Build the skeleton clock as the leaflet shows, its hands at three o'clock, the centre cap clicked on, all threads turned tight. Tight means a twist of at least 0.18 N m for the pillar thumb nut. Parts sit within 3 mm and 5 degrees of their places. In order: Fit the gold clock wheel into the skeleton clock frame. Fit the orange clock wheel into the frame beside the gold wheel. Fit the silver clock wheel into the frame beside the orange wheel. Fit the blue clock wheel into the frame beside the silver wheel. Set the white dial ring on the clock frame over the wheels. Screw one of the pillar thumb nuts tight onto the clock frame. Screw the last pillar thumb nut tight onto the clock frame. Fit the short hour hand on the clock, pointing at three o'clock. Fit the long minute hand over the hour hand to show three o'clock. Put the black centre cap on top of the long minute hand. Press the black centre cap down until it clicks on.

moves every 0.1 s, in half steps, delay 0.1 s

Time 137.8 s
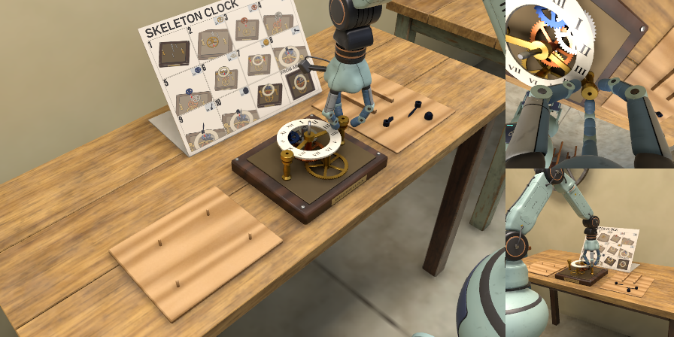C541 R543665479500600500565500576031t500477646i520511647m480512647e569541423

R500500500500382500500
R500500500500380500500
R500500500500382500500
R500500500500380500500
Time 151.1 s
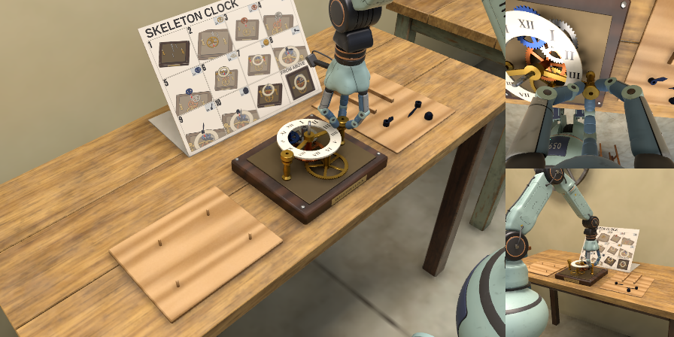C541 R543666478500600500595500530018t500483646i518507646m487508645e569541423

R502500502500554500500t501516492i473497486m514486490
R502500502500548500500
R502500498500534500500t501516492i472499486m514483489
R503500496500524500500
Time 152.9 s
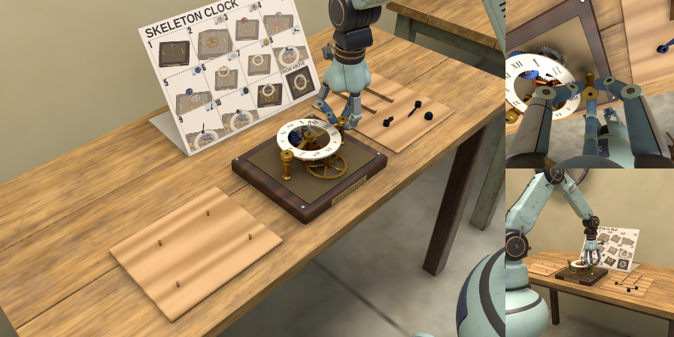C541 R543666479500600500599500484023t500482646i519505646m484513647e569541423

R500500498t500494501i504507501m494501500
Ri502505501
R500496500m498499500
R500486500t500499500
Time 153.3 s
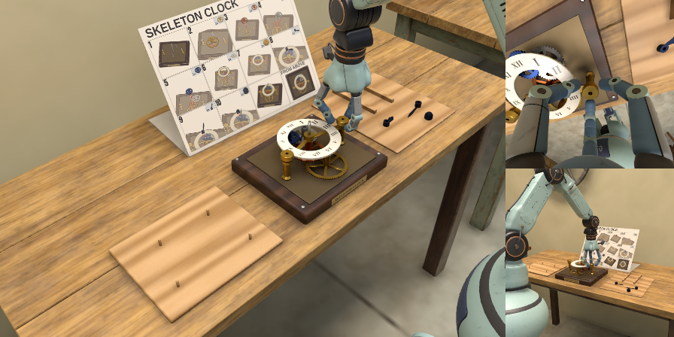C541 R543665478500600500599500484034t500476647i522512646m478513647e569541422

R504476503500496500500
R509466506500492500500
R520468516500480500500
R534482528500464500500
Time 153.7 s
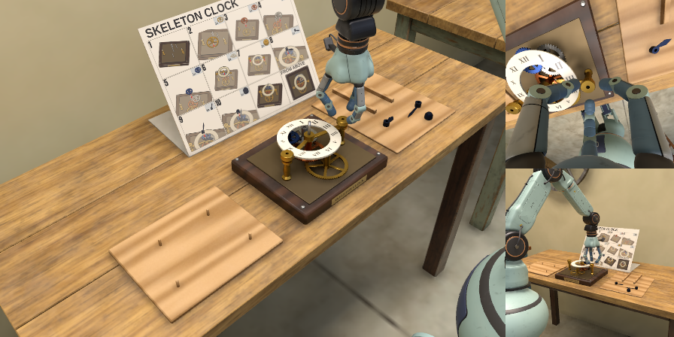C541 R544659479500600501599500489034t500475647i522512647m478513647e570539420

R549500543500448500500
R562514553500434498500
R567526556500428498500
R569534557500426500500
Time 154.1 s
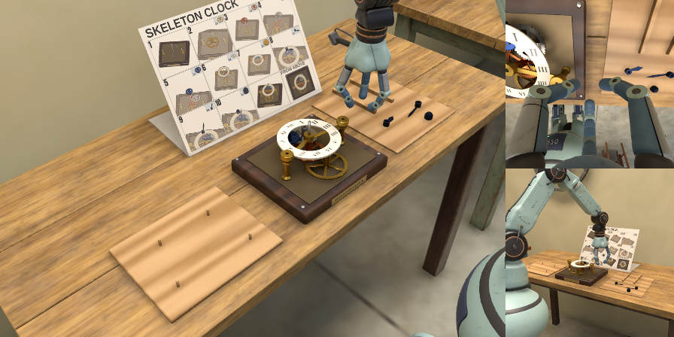C541 R556660489500600500595500530034t500475647i522512647m478513647e574540425

R568538555500428500500
R558538549500436498500
R548536539502448498500
R537532531502460500500
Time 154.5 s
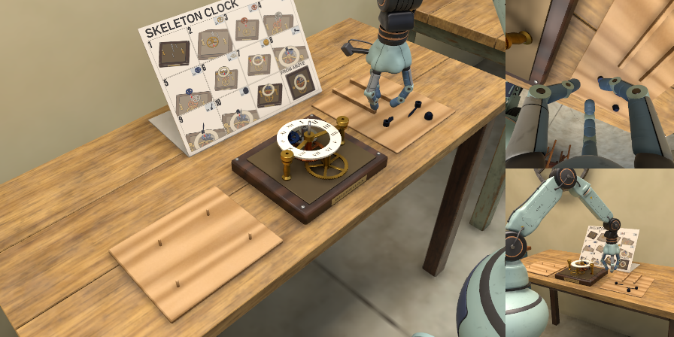C541 R569668500500600499569500572034t500475647i522512647m478513647e579547435

R525524521502472500500
R514518513500484498500
R505510505500492498500
R502504502
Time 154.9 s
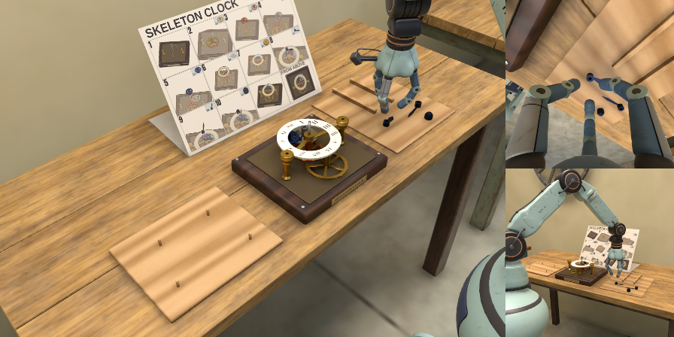C541 R574674504500600500554500584034t500475647i522512647m478513647e581552441

R502502500
hold
R500500500
hold
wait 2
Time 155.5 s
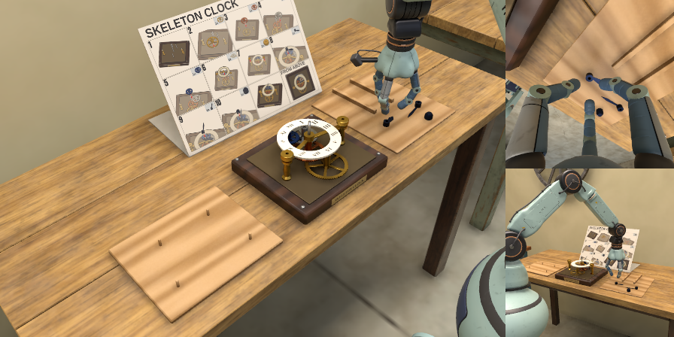C541 R574674504500600500554500584034t500475647i522512647m478513647e581552441

R500510500
R500522500
R500532500
R500536500
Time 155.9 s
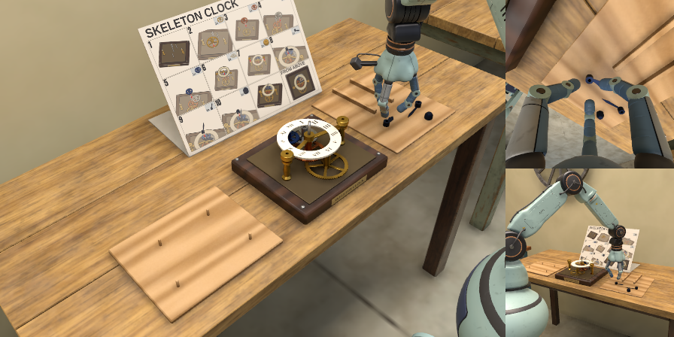C541 R574677504500600500554500584034t500475647i522512647m478513647e581554442

R500536500
R500534500
R500526500
R498516500
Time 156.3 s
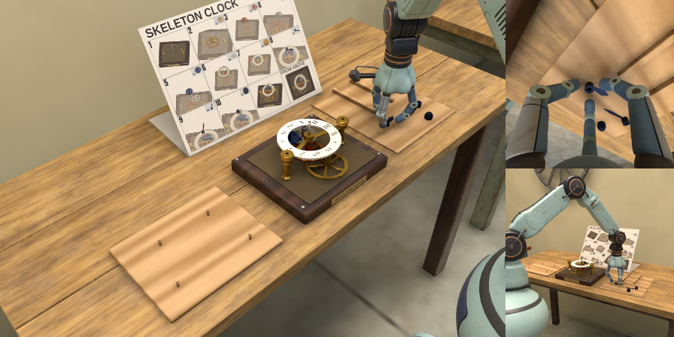C541 R575685504500600500554500584034t500475647i522512647m478513647e580558445

R498508500
R500504500
Rt500505500i496498500m504498500
hold
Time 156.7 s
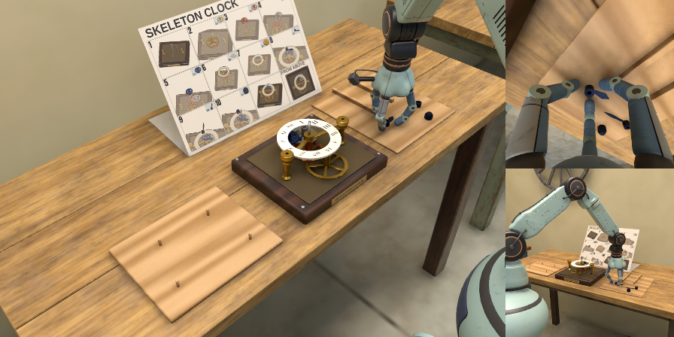C541 R574686504500600500554500584034t500475647i522512647m478513647e580559446

Rt500505500i496498500m504498500
Rt500505500i496498500m504498500
Rt500505500i496498500m504498500
Rt500505500i496498500m504498500
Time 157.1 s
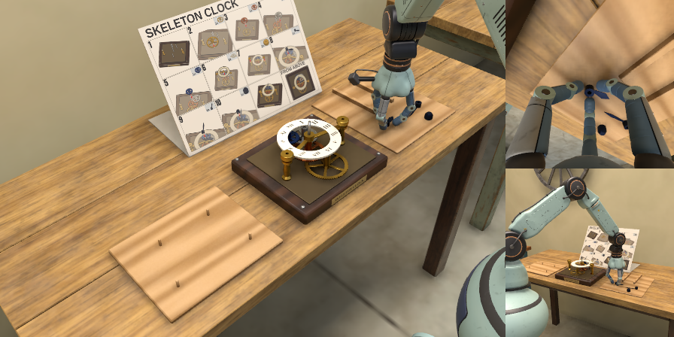C541 R574686504500600500554500584022t500482647i517509647m483510647e580559446

Rt500505500i496498500m504498500
Rt500505500i496498500m504498500
Rt500505500i496498500m504497500
Rt500505500i495497500m504497500
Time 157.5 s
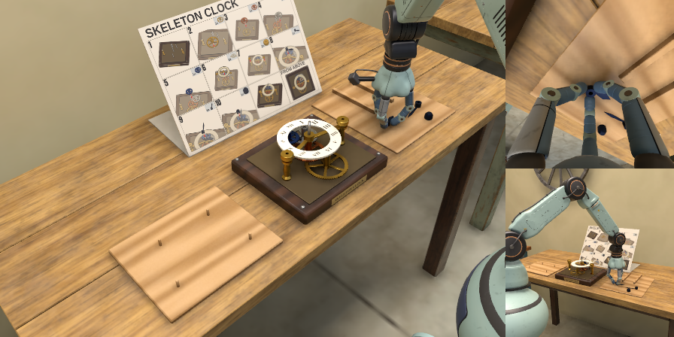C541 R574686504500600500554500584013t500487647i513508647m486508647e580559446

Rt500502498i496498498m503498498
Rt500506496i492495495m508496495
Rt500509494i488493492m513493492
hold
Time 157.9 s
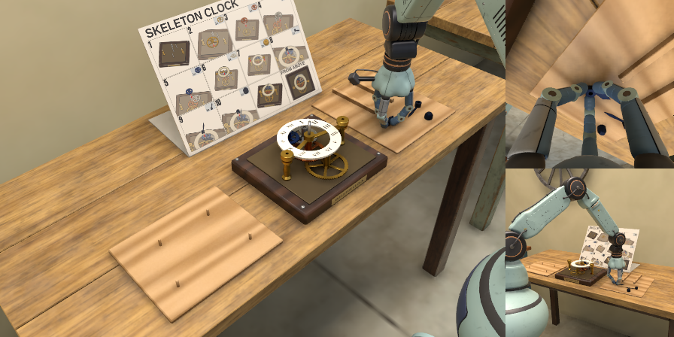C541 R574686504500600500554500584011t500488646i512507646m487507646e580559446

hold
hold
R500492500t500508496
R500480500
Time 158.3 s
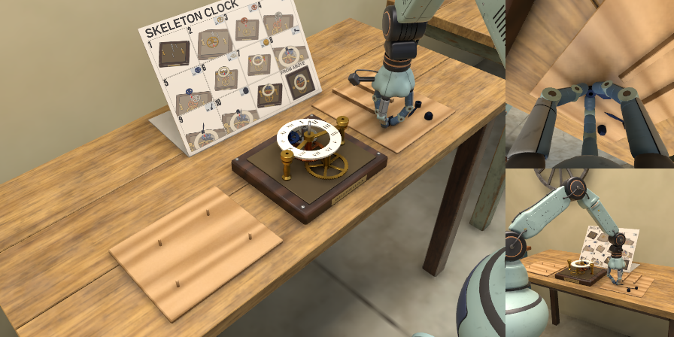C541 R574686504500600500554500584010t500489646i512506646m488507646e580559446

R500460500
R498444498
R488434490
R471434479500504500500
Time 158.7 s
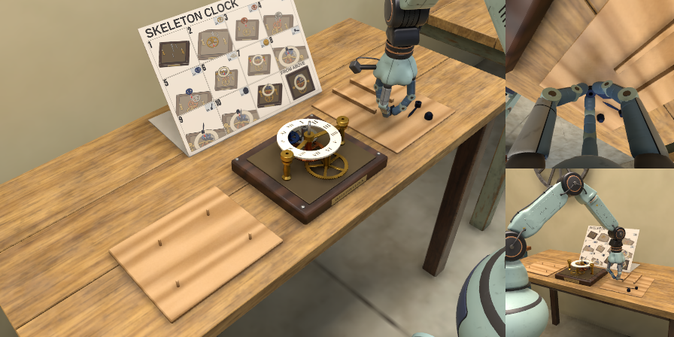C541 R574676504500600500554500584010t500489646i512506646m488507646e581555442

R453438465500508502500
R439444455498510502500i488495494
R430454449498510500500
R426460448498510500500
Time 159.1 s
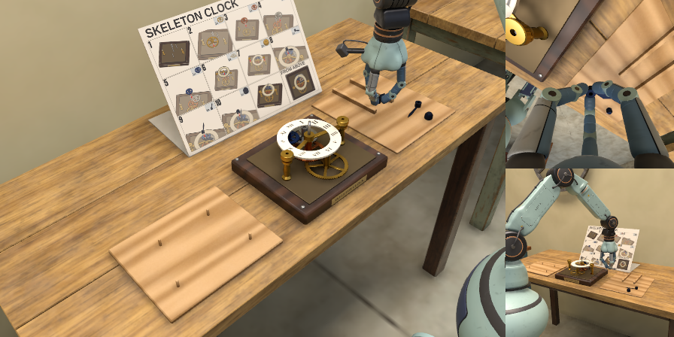C541 R563663496500600500559500581010t500489646i512506646m488507646e578545433

R422466446500512500500
R423470444500512502500
R423474442498512502500
R423478444498510502500
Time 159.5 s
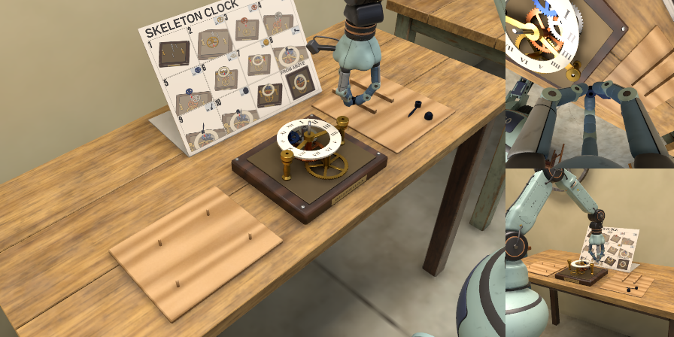C541 R544655482500600500567500575010t500489646i512506646m488507646e571538420

R424482446498510502500
R428484449500510500500
R439492457500510500500
R453496465498508502500
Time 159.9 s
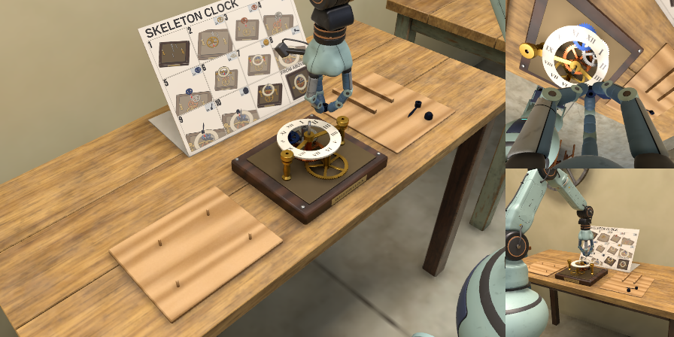C541 R529652471500600500572500569010t500489646i512506646m488507646e567537414

R471500479498504502500
R484504489
R493504495
R498502498500502500500
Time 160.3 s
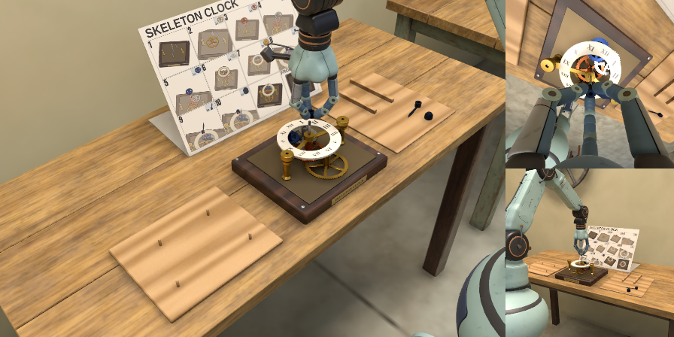C541 R524653468499600499573501568010t500489646i512506646m488507646e565537413

hold
R500500500
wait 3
R500502500
R500504500500502500500
R500506500500506500500
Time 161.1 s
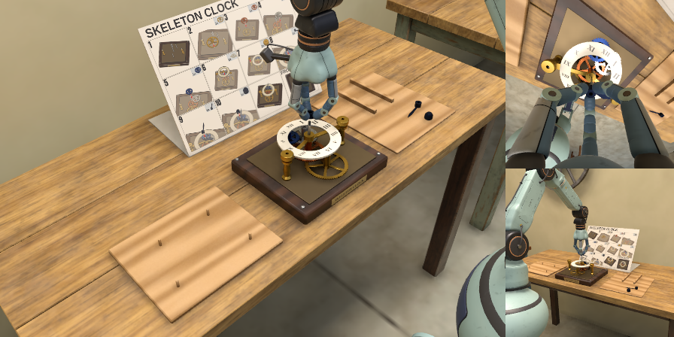C541 R524653468499600499574501567010t500489646i512506646m488507646e565537413

R500506500500506500500
R498506500500504500500
R498508502i487495493m511492493
R500512502
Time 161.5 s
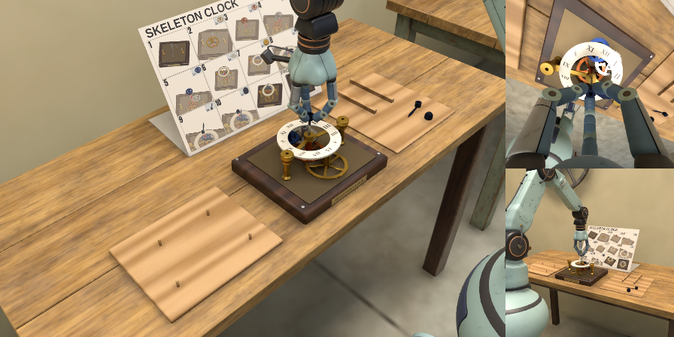C541 R524654468500600499576501565010t500489646i512506646m488507646e565538413

R502512500
R500512500
R500510500i488494493m513494493
R500510500
